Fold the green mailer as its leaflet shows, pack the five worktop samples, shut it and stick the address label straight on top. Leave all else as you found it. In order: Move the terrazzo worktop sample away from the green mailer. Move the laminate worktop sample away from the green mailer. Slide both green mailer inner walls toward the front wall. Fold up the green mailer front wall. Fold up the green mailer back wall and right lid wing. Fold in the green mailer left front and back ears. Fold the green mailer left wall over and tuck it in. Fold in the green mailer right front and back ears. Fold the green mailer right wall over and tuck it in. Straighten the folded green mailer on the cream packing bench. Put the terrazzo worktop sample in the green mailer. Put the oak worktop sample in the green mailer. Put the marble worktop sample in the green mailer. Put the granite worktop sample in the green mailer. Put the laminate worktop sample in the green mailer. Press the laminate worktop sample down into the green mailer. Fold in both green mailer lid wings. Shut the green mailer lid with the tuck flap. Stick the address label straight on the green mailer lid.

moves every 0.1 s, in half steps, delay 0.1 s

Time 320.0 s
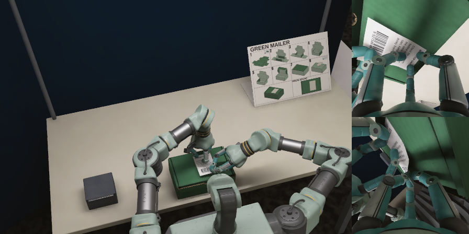C545 R522827500420559488542540419000t500495647i506504647m494503645e632789475 L512829518499600501403499526024t500522644i516491643m483490643e463776468

R499490497t500499500i501500500m499501500 Lt500508503m490494504
R498488499t500498500i502501500m498501500 Lt500509503m490494503
R502486501t500497499i502502499m497502499 Lt500508503i507495502m491494503
R510480502t500492499i506504499m493504500 Lt500509504i507495503m491494504
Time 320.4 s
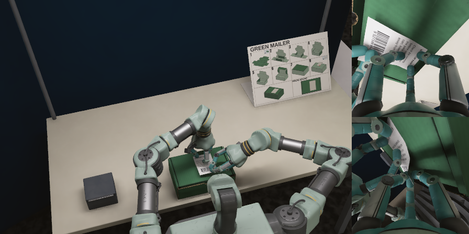C545 R523826500420559488542541419002t500492647i509505648m492504646e632788475 L513829518499600501403499526032t500525645i520489645m478488645e463776468

R520478505t500489500i510507499m490506501 Li508494503
R525476508i509507498m489507502 Lt500509503i509494503
R527476508i506506498m494504501 Li509495503m493495502
R527476508t500498500i502504498m499501501 Lt500508502i509497503m494495502
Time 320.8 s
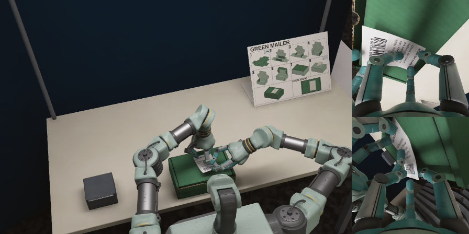C545 R525822501420559488542541419025t500481647i521510647m482509646e634787473 L513829518500600501403500526040t500528647i522485645m475486647e463776468

R523480507i499503498m501500500 Lt500506502i509498503
R516486503i496502498 Li509499503m495497502
Ri495501498 Lt500504501m496498502
Ri493501499 Lt500503501i507500502m496499502
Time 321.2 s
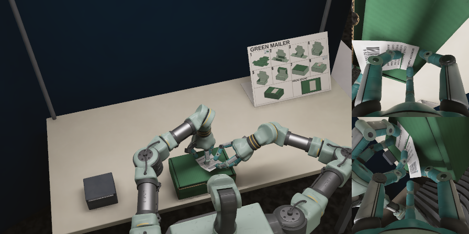C545 R529820503420559488542541419028t500480647i523512646m482510647e635786472 L513829518500600501403500526045t500531648i525484647m474483647e463776468

Ri493501499 Li507500502
R499496497i494500499 Lt500502501m496500502
Ri498498501 Lt500502500
Lt500501500i504500501m497501501
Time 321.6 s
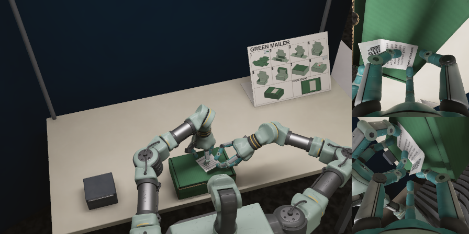C545 R529819502420559488542541419025t500480647i517513645m482510647e635786472 L513828518500600501403500526045t500531648i527485648m474484647e463776468

Ri501498501
R498498499498500499500 Lt500499500i503500501m497502501
R497500501493496497500
R496502503484492492500 Lt500498500i502500500
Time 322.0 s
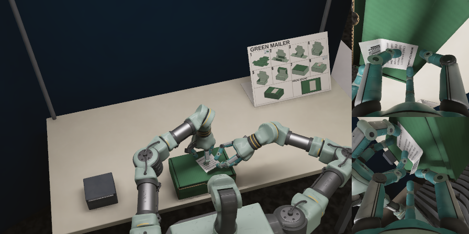C545 R529819502420559488542540418024t500480647i517510646m482510647e635786472 L513829518501600501404500526045t500531647i527485648m474484647e463776468

R493504506477486489500 Lm498503501
R493506506469482485500 Lt500497500i501500500
R491506505467480485500 Lm498504501
R491508505467480482500 Lt500497499i499501500
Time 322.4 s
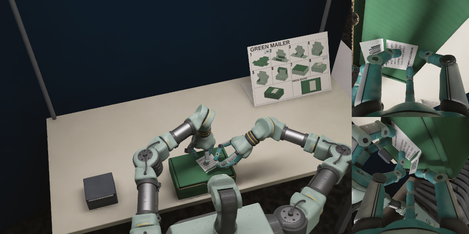C545 R529821503426561473551525418024t500480647i517510646m482510647e628785478 L513829518500600501404500526046t500531647i528485647m474483647e463776468

R491508505467480482500e431486547 Lt500497499m499505501
R491508505467480482500 Lt500496499i498501500m499506501
R491508505466480484500 Lt500499500i497500500m499505501
R492506503469482485500
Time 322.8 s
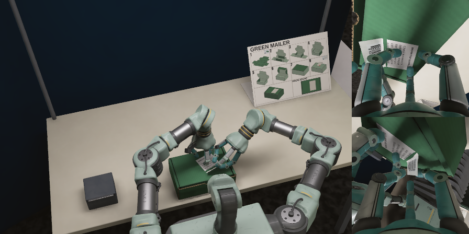C545 R528823504438560450563500422024t500480647i517510646m482510647e616783486 L514829518501600501404501527042t500527646i528487647m475485647e463776468

R493504501478488490500 Lt500501500i496499499
Li496499499m499505500
Li496499499
Li499500500m499505501
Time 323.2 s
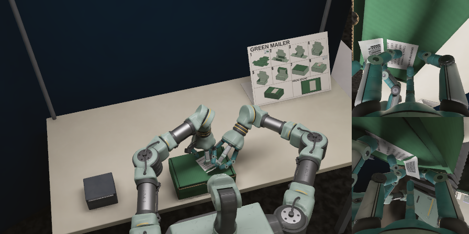C545 R527823504443557441567490426024t500480647i517510646m482510647e610783489 L514829518501600501404501527040t500527646i524485646m475485646e462776468

Lt500502501
Li501501500
hold
Rt500505500i497498500m504498500 Lm500505501
R501500498t500506500i496498500
R504502497t500506500i496498500m504498500
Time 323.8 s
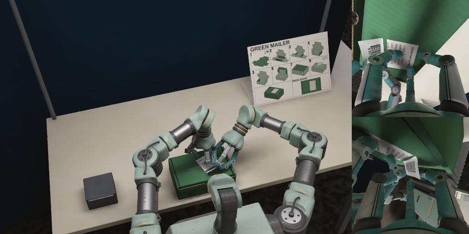C545 R527823504443557441567490426021t500482647i516510646m484509647e610783489 L514829518501600502404500527040t500527646i524486646m475486646e462776468

R506504496t500506500i496497500m505497500 Lt500503501
R507504494t500506500i496497500m505497500
R507504494t500506500i496497500m505497500
R507504494t500506500i496497500m505497500
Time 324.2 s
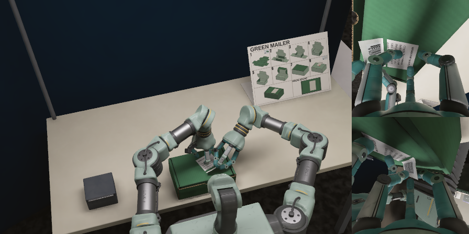C545 R529824503443557441567490426008t500490647i512507647m489506647e612784488 L514829518501600502404500527040t500528646i524486646m475486647e462776468

Rt500505500i496498500m505497500
Ri495497500m505497500
Rt500506497i493496496m506496496 Lt500503501
Rt500514491i482490488m517490488
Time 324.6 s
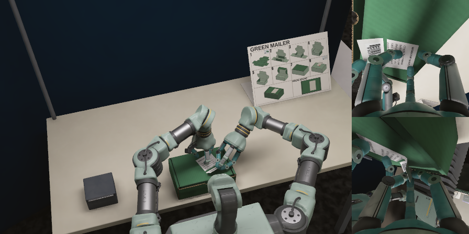C545 R530825503443557441567490426002t500493648i510506648m492505648e612784488 L514829518501600502404500527040t500528646i524486646m475486647e462776468

Rt500523484i473484477m527484477
Rt500525481i469482472m529483473
Rt500521486i474485479m525485479
Lt500504501
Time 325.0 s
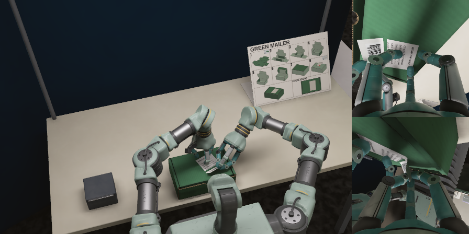C545 R529825503443557441567490426000t500496646i508505647m495505646e612784488 L514829518501600502404501527040t500528646i524486646m475486647e462776468

Rt500522484i472484476m527483476
Rt500525482i470482472m529481472
Ri469482472 L490502498m501504501
L486480496
L469466485
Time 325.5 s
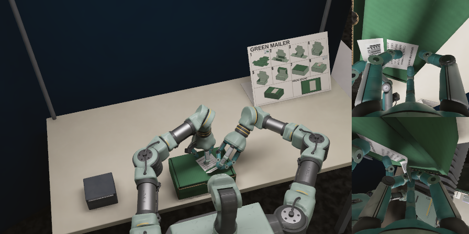C545 R529825503443557441567490426000t500496646i508505646m495505646e612784488 L512828518500600501403500526041t500531647i524486646m476489647e462776468

L446464470t500499500m500501500
L420476453t500497499m500497499
L406490447
L413502450
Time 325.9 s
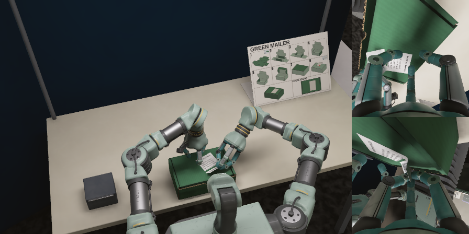C545 R529825503443557441567490426000t500496646i508505646m495505646e612784488 L501824512500600501403500526040t500529647i524486646m476488647e448774466

L435516460m499498500
L459526474
L480532486
L492528494
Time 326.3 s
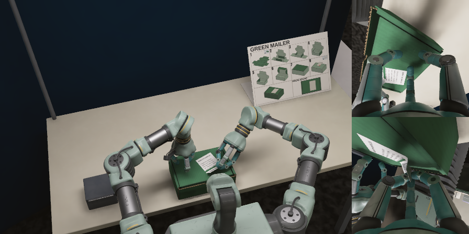C545 R529825503443557441567490426000t500496646i508505646m495505646e613784488 L493828507500600500403500526040t500529646i524486646m475486647e438777463

hold
hold
hold
R498492499505498503500 Lt500500501
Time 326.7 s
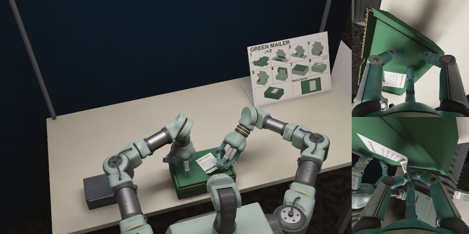C545 R529825503443557441567490426000t500496646i508505646m495505646e612784488 L493829507500600501403500526040t500528646i524486646m476486646e438778463

R497486501511498505500
R495480502514500509500
R494478504514500509500t500523484i472484476m527483476
R494478504515500510500t500518489i478487483m521486483 Lm500501501
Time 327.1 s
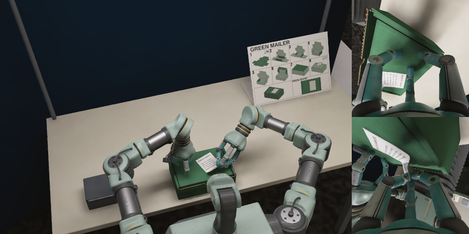C545 R529822503441558444567498426000t500496646i507504646m495505646e614783487 L493829507500600501403499526040t500528646i524486646m476485646e438777463

R494478504515500510500t500519487i477486481m523485481
R495478506516500508500t500520486i473484477m524485479
R496478505514500507500t500522483i471482473m527483475 Lm499501501
R496484505511500505500t500523483i470481472m528483474
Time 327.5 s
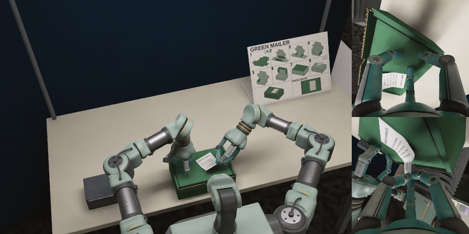C545 R528819504438560449568509427000t500497645i507505646m496504645e616782486 L493829507500600501403499526040t500528647i524486646m476486647e438777463

Lt500501500
hold
R497498501502502501500
hold
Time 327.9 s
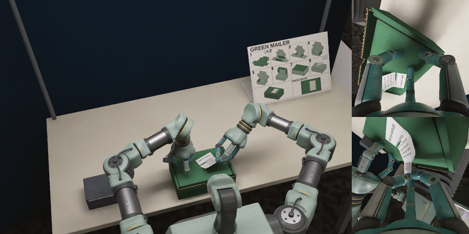C545 R528818505437559450568510427000t500497645i507505646m496504645e616782486 L493829507500600501404500526040t500529646i524486646m476486647e438778463

hold
hold
L495486496
L495466496497502496500t500500501
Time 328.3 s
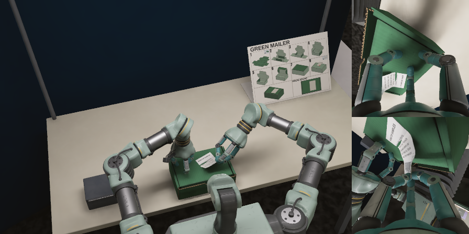C545 R528818505437559451567511427000t500497645i508504646m498503644e617782486 L492828507500600501404500526041t500529647i524486646m475486647e438777463

L499452493501512483500
Rt500521485i472485475m522485479 L506450487506522468500t500499500m501500499
Rt500515490i477489483m516488486 L512462484512530457500e449546478
L512472484514534451500
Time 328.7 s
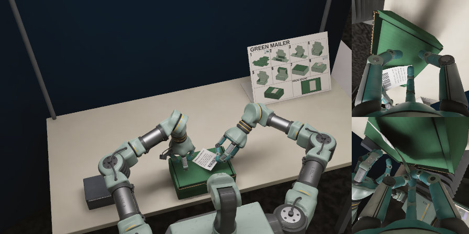C545 R528818505437560451567511427000t500500643i510498645m505506641e617782486 L494822506515599503408513536040t500528647i524486646m476487647e432778461

R499498497t500511493i479495486m507487491 L513478486518536449500
Rt500507496i484500492m502489496 L515480487520536449500
L516482485522534449500
L518482486524532449500
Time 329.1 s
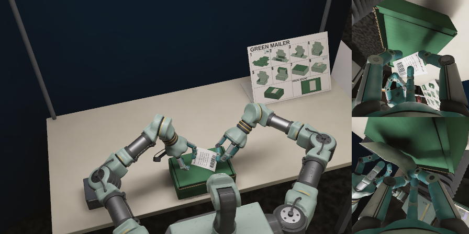C545 R528818505437560451567511427000t500499644i510496644m506508641e617782486 L498818504548587507428535559040t500528647i524486646m476486646e423790456

L516482485527530448500
Ri483500492 L516482485530530450500
L516484485533528449500
L518486486535524450500
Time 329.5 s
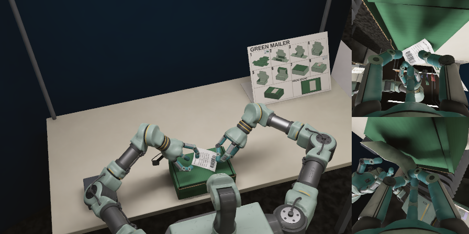C545 R528818505437560451567511427000t500499644i510496645m506508641e617782486 L502815502573568510451541577040t500528647i524486646m476486646e418804449

L527494489532520455500
L536502489528516465500
L545514493517510477500
L551522495
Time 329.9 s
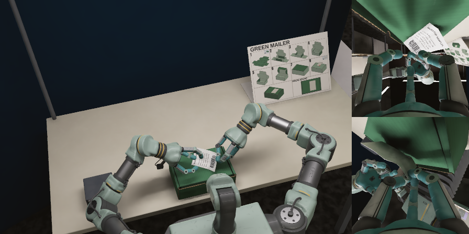C545 R528818505437560451567511427000t500499644i510496645m506508641e617782486 L507815501585551512466537586040t500528647i524486646m476486646e420817444

L547526498
L542524500
L536520499
L530518501
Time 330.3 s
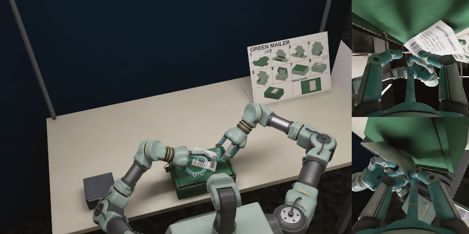C545 R528818505437560451567511427000t500499644i510496645m506508641e617782486 L515819501586550512467537587040t500528647i524486646m476486646e425821445

L522512500
hold
hold
hold
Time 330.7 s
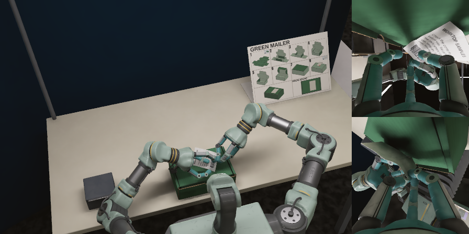C545 R528818505437560451567511427000t500499644i510496645m506508641e617782486 L518821501586550512467537587040t500528647i524486646m476486646e427822446

L477482493
L455468492
L436456494
L432456499499504502500
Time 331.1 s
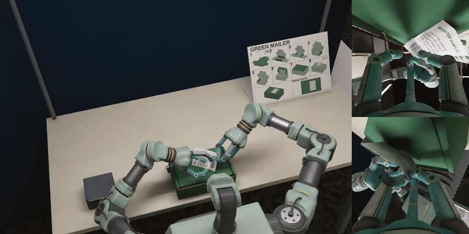C545 R528818505437560451567511427000t500499644i510496645m506508641e617782486 L512817501586550512466537587040t500528647i524486646m476486646e423820444

L433466524497512505500
L440480551494522508500
L450492574493528510500
L457496581491530509500
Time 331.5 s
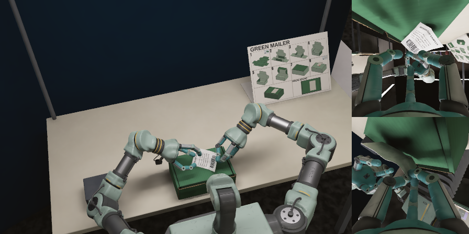C545 R528818505437560451567511427000t500499644i510496645m506508641e617782486 L501814510584554499476539589040t500528647i524486646m476486646e421808449

L468502576492528507500
L479508568492524507500
L502516543496516505500
L522522519
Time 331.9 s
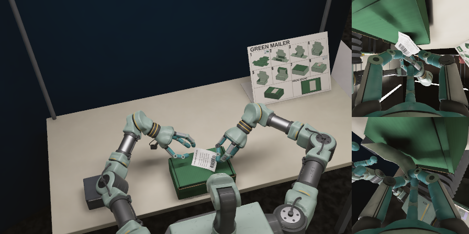C545 R528818505437560451567511427000t500499644i510496645m506508641e617782486 L498815520582556486486542590040t500528647i524486646m476486646e433793460

L533526500
L534526494
L530522492
L528518493
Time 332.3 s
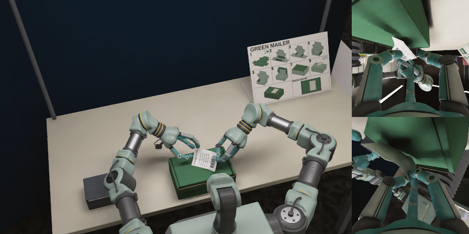C545 R528818505437560451567511427000t500499644i510496645m506508641e617782486 L504820520581557485487542590040t500528647i524486646m476486646e437796461

L520514494
hold
hold
hold
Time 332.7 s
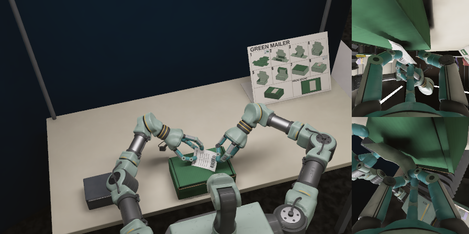C545 R528818505437560451567511427000t500499644i510496645m506508641e617782486 L507822520581557485487542590040t500528647i524486646m476486646e438797461

Lt500497500i498501500m502501500
L501498498t500494499i496502500m504502500
L500500500t500494499
L502500501t500495500i496502500m504502500
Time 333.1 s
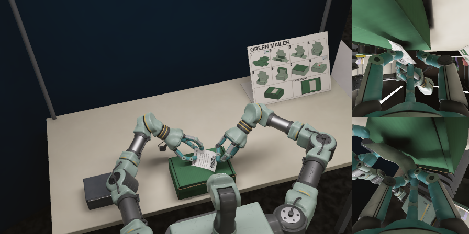C545 R528818505437560451567511427000t500499644i510496645m506508641e617782486 L507822520581557485487542590032t500523646i522488646m479488646e439797461

L500500500t500496500i496502500m504502500
L501500498t500496500i496502500m504502500
Lt500496500i496502500m504502500
Lt500496500i496502500m504502500
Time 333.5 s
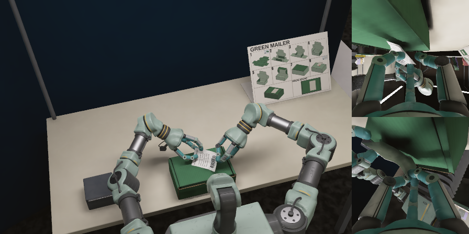C545 R528818505437560451567511427000t500499644i510496645m506508641e617782486 L507823521581557485487542590023t500518646i517490646m483490646e439797462

Lt500496500i496502500m504502500
L499498497t500496500i496502500m504502500
Lt500496500i496502500m504502500
Lt500496500i496502500m504503500
